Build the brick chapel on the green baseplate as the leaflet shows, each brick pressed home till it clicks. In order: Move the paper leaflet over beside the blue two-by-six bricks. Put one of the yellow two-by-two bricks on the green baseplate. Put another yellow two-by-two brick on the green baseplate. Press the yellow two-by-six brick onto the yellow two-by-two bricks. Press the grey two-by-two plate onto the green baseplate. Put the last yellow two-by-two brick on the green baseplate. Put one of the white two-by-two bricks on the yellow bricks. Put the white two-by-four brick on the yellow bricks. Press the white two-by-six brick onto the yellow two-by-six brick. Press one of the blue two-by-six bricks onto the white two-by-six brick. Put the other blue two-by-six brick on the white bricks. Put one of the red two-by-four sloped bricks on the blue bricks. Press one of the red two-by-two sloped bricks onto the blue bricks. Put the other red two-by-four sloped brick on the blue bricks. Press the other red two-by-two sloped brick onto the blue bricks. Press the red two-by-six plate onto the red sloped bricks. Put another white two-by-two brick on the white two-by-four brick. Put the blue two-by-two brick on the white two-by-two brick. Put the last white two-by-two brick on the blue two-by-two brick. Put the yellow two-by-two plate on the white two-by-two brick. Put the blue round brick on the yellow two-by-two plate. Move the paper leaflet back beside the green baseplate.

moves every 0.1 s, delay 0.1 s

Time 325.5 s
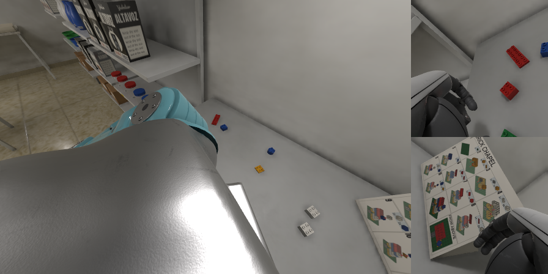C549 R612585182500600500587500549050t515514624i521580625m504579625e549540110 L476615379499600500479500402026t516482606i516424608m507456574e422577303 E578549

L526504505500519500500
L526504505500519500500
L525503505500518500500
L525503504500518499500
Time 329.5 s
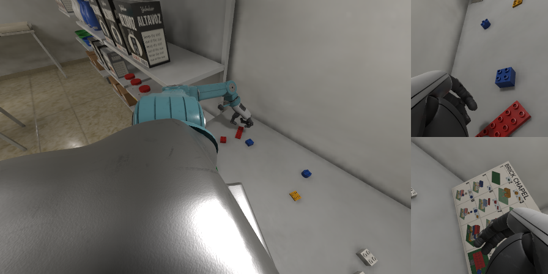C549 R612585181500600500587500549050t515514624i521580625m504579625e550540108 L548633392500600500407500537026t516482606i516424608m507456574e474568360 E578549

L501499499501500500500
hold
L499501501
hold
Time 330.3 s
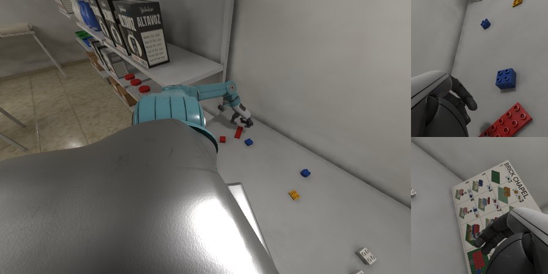C549 R612585182500600500587500549050t515514624i521580625m504579625e549540109 L547633392500600501407500537026t516482606i516424608m507456574e473568360 E578549

L500510498
L500517498500501500500
L500521499
L500521499
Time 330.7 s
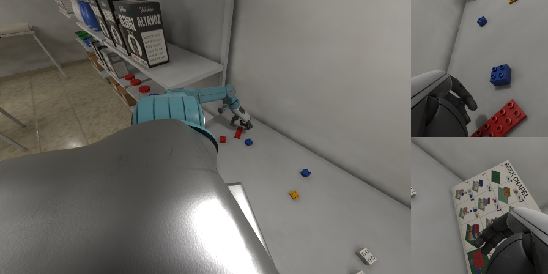C549 R612585182500600500587500549050t515514624i521580625m504579625e549540110 L547638391500600500407500538026t516482606i516424608m507456574e474571360 E578549

L500517500
L501511500
L500506500
L500502500500500500500
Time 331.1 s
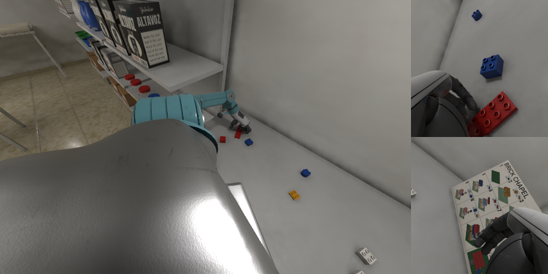C549 R612585182500600500587500549050t515514624i521580625m504579625e549540110 L547644391500600500408500538026t516482606i516424608m507456574e477575358 E578549

hold
hold
Lt501495500i501506500
Lt501489500i501511500
Lt501489500i501511500
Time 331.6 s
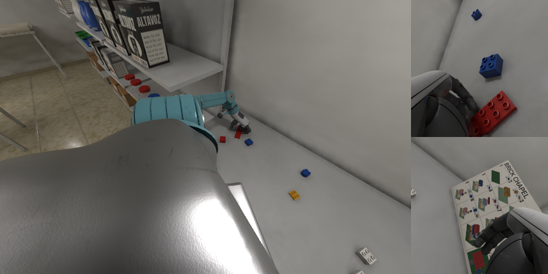C549 R612585182500600500587500549050t515514624i521580625m504579625e549540110 L547645391500600500407500538023t516479607i517427608m507456574e477575358 E578549

Lt501492500i501505500
Lt500503499i500501499
Li501503498m500500499
L500501500t500502498i501506497m500500497
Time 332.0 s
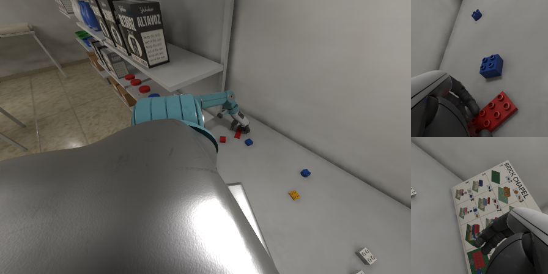C549 R612585182500600500587500549050t515514624i521580625m504579625e549540110 L547644391500600500407500538016t517475607i517433608m507456574e477575358 E578549

Lt500497499i501507498
L500498500t500495499m500500497
L500495500m500500497
L500489500i501507498m500500497
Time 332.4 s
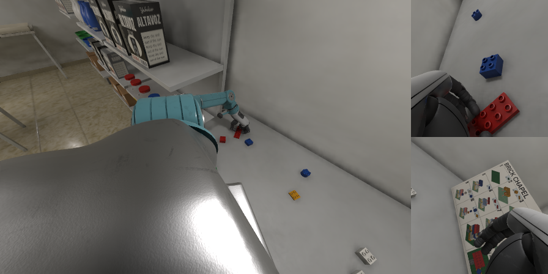C549 R612585182500600500587500549050t515514624i521580625m504579625e549540110 L547644391500600500407500538016t517476607i517434608m507456570e477575358 E578549

L500481500m500500497
L499471500m500500497
L498463498
L497458495499499500500m500500497
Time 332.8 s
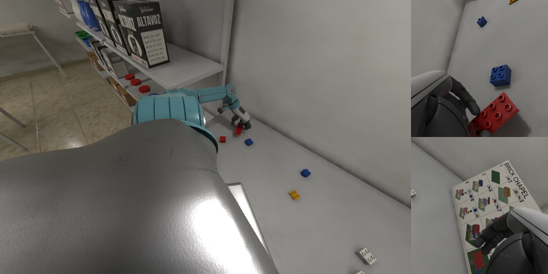C549 R612585182500600500587500549050t515514624i521580625m504579625e549540109 L547632391500600501407500538016t517476607i517434608m507456566e472568360 E578549

L495457491499498500500
L491462484499497500500
L487469476500496500500m500499498
L483477472500496500500
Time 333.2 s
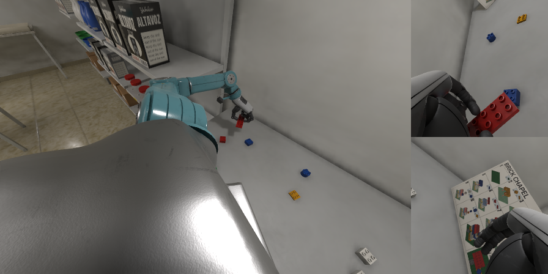C549 R612585182500600500587500549050t515514624i521580625m504579625e549540110 L544617386500600500406500535016t517476607i517434608m507456564e464562361 E578549

L483484473500495500500
L486491477499496500500
L490495483499497500500
L494497490
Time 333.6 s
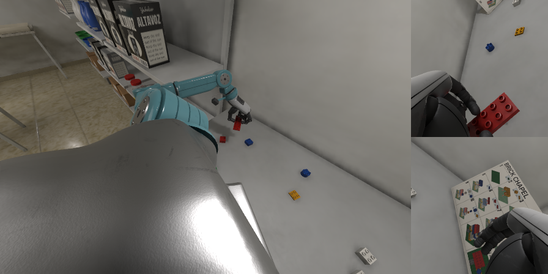C549 R612585182500600500587500549050t515514624i521580625m504579625e549540110 L538611374501600500404500528016t518476607i517434608m507455563e451566354 E578549

hold
hold
hold
hold
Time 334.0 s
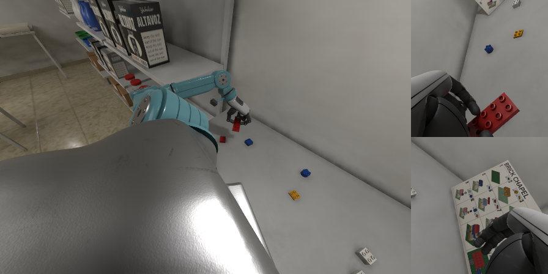C549 R612585182500600500587500549050t515514624i521580625m504579625e549540110 L537611373500600500404500528016t518476607i517434608m507455563e450566353 E578549

hold
L501500500
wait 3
B501497503
B503491513
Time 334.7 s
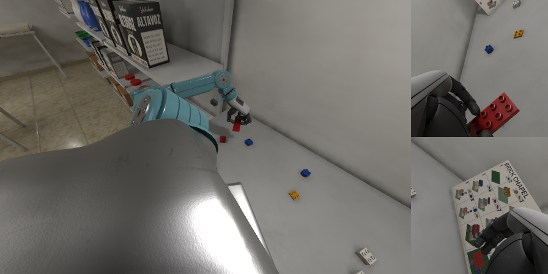C549 R612585182500600500587500549050t515514624i521580625m504579625e549540110 L537611373500600500404500528016t518476607i517434608m507455563e450566353 E578549

B505482528
B507473542
B510465553
B513460562
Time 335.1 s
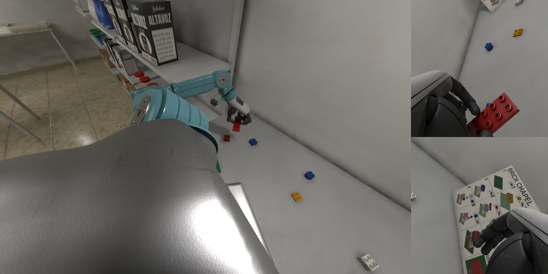C549 R612585182500600500587500549050t515514624i521580625m504579625e549540109 L537611373500600500404501528016t518476607i517434608m507455563e451566353 E578549

B514456568
B515454572
B515454572
B514457568
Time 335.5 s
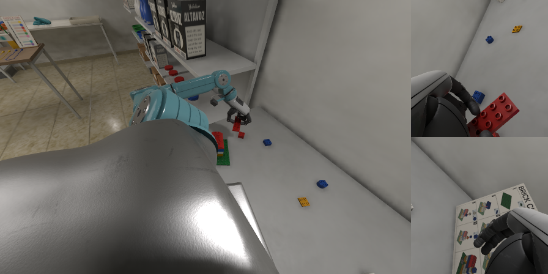C549 R612585182500600500587500549050t515514624i521580625m504579625e549540110 L537611373501600500404501528016t518476607i517434608m507455563e451566353 E578549

Lt498497497i501508496 B512461561
B510466552
B508473541
B505482528
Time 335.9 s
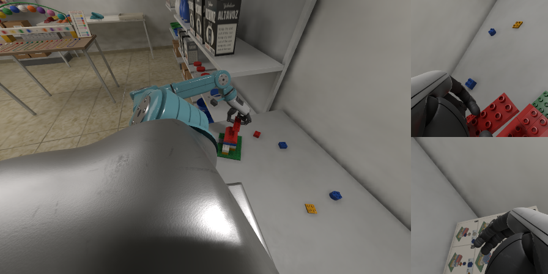C549 R612585182500600500587500549050t515514624i521580625m504579625e551540110 L537611373501600500404501528016t517476607i517434608m507455563e449566352 E578549

L500501501500500501500 B503492514
hold
hold
hold
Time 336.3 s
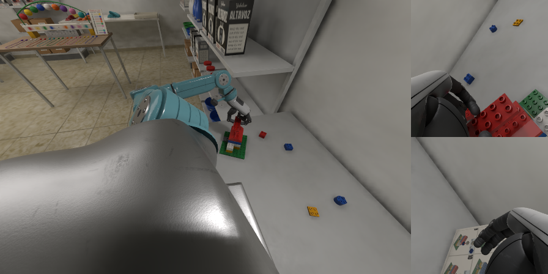C549 R612585182500600500587500549050t515514624i521580625m504579625e549540110 L537611373500600500404500528016t517476607i517434608m507455563e451566353 E578549

hold
hold
hold
L502504499
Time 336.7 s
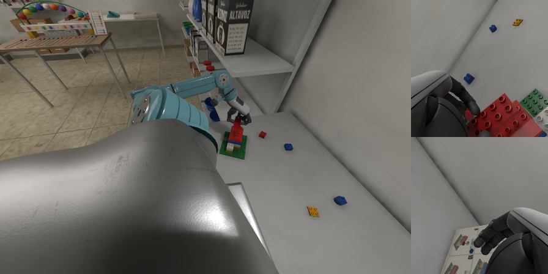C549 R612585182500600500587500549050t515514624i521580625m504579625e549540109 L537611373500600500404500528016t517476607i517434608m507455563e451566353 E578549

L503508497
L503515497
L502520499
L500517500
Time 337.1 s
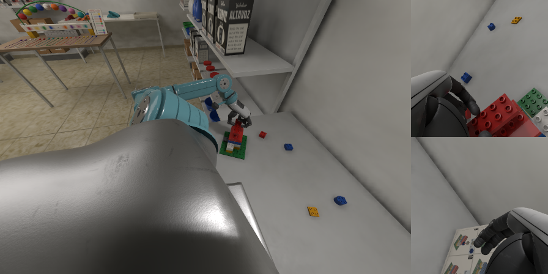C549 R612585182500600500587500549050t515514624i521580625m504579625e549540110 L538616373500600500404500528016t517476607i517434608m507455563e451567353 E578549

L500510500
L500505500
hold
hold
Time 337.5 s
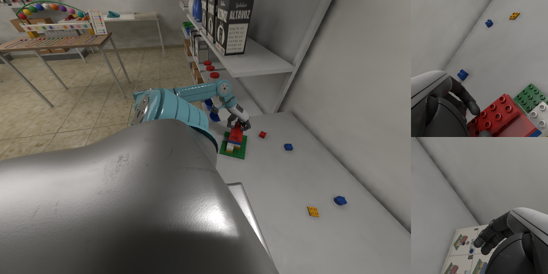C549 R612585182500600500587500549050t515514624i521580625m504579625e549540110 L538620373500600500404500528016t517476607i517434608m507455563e452568353 E578549

hold
L501502499497500499500
L502505499494499499500
L502506500495499499500
L501505500
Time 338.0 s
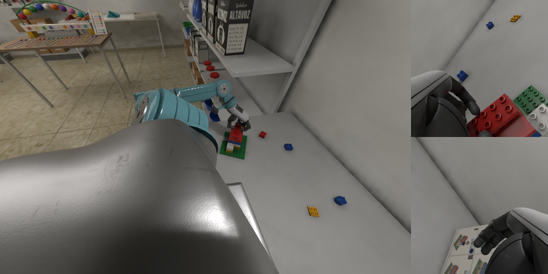C549 R612585182500600500587500549050t515514624i521580625m504579625e549540110 L539621372501600495404502527016t517476607i517434608m507455563e453569353 E578549

hold
L500502500
hold
L500501499
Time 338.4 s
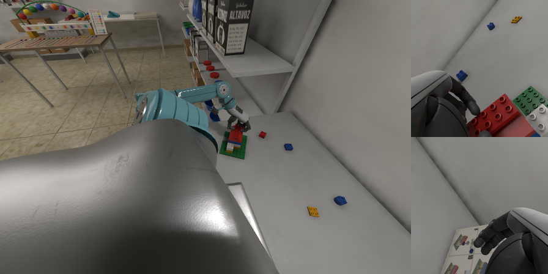C549 R612585182500600500587500549050t515514624i521580625m504579625e549540110 L539622372501600494404503527016t517476607i517434608m507455563e453569353 E578549

hold
hold
L501500501
L500501501
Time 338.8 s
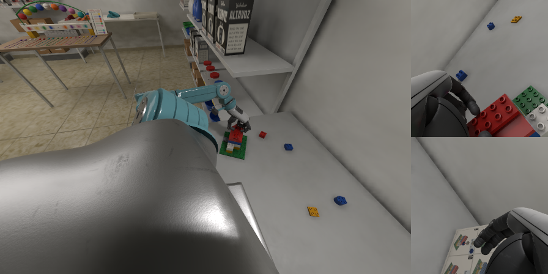C549 R612585182500600500587500549050t515514624i521580625m504579625e549540110 L539622372501600494404503527016t516476607i517434608m507455563e453569353 E578549

hold
L499501501
L499501500
hold
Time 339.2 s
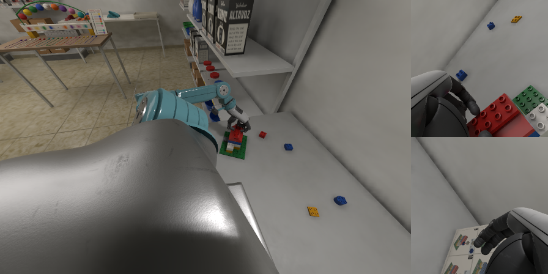C549 R612585182500600500587500549050t515514624i521580625m504579625e549540110 L539622372501600494404503527016t517476607i517434608m507455563e453569353 E578549

hold
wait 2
L500503500t499494498i502512494m500500501
L500504500t500489496i504516491
L500506500t500488496
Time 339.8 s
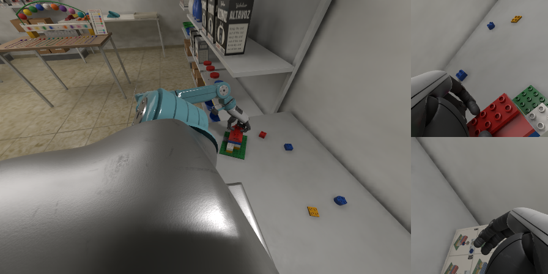C549 R612585182500600500587500549050t515514624i521580625m504579625e549540110 L539623372501600494404503527016t517476607i517434608m507455563e453570353 E578549

L499507499i503516491
Li500515492m500500499
hold
L499503500
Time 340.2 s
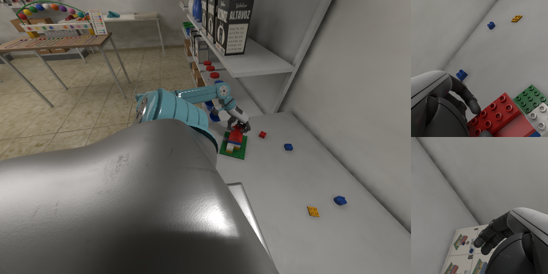C549 R612585182500600500587500549050t515514624i521580625m504579625e549540110 L539623372501600494404503527016t516476607i518434607m507455563e453570353 E578549

L500501501
L500500501
hold
hold
Lt501490497i502512495
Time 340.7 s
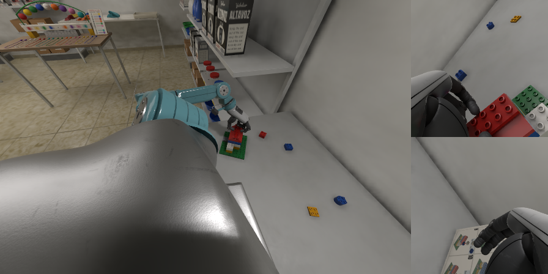C549 R612585182500600500587500549050t515514624i521580625m504579625e549540110 L539623372501600494404503527016t516476608i517434607m507455563e453570353 E578549

Lt500497499i501504499
Lt500501500i500499500
Lt500502500
Lt499503500i499497500
Lt499503500i499495500m500500501
Lt500504499i499493500m500501505
Lt501502499m500502507
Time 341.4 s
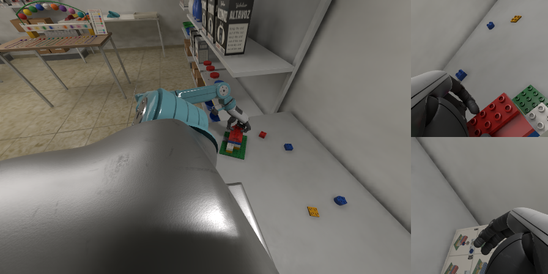C549 R612585182500600500587500549050t515514624i521580625m504579625e549540110 L539623372501600494404503527020t515479608i517431607m507455563e453570353 E578549

Lt501501499m500502508
Lm500500506
Lm500500504
Lm500499503
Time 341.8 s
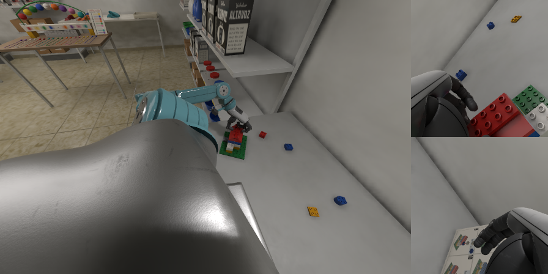C549 R612585182500600500587500549050t515514624i521580625m504579625e549540110 L539623372501600494404503527024t516481607i516426607m507457571e453570353 E578549

hold
hold
L500499500
L500498500
L500496500
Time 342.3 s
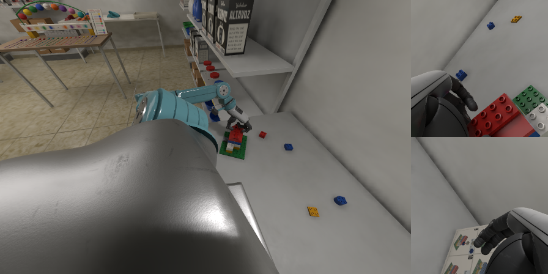C549 R612585182500600500587500549050t515514624i521580625m504579625e549540110 L539622372501600494404503527025t516481607i516426607m507456574e453570353 E578549

L500493500
L500492500
L500495500
hold
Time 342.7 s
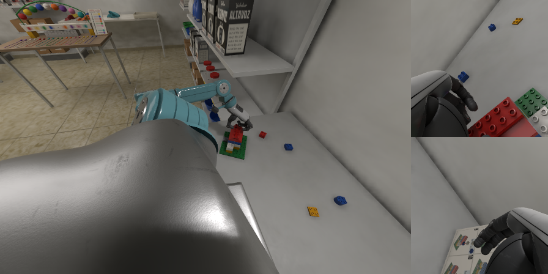C549 R612585182500600500587500549050t515514624i521580625m504579625e549540110 L539620372501600494404503527025t516481607i516426607m507456574e453569353 E578549

hold
Lt500498499i500503500
Lt501496499i501505500
Lt501496500
Li501505500
Lt500497500i500505500
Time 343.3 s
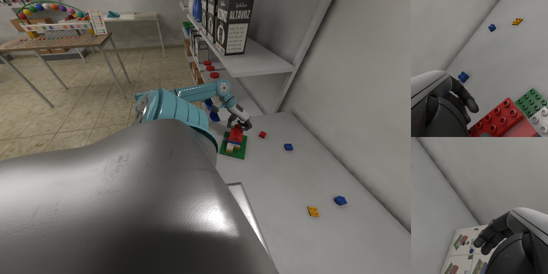C549 R612585182500600500587500549050t515514624i521580625m504579625e549540110 L539620372501600494404503527019t517478606i517430607m507456574e453569353 E578549

Lt500497500
Lt500497500i500505500
Lt500497500i500505500
Lt501497500i501505500
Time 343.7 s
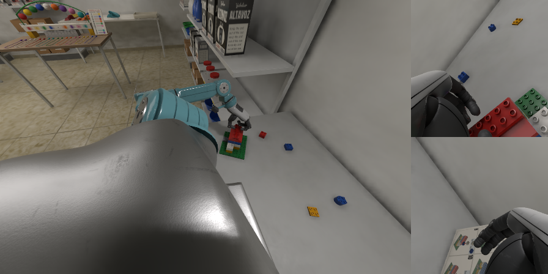C549 R612585182500600500587500549050t515514624i521580625m504579625e549540110 L539620372501600494404503527013t517474606i518435607m507456574e453569353 E578549

Lt501496500i501505500
Lt500496500i500505500
Lt500496500i500504500
Lt500496500
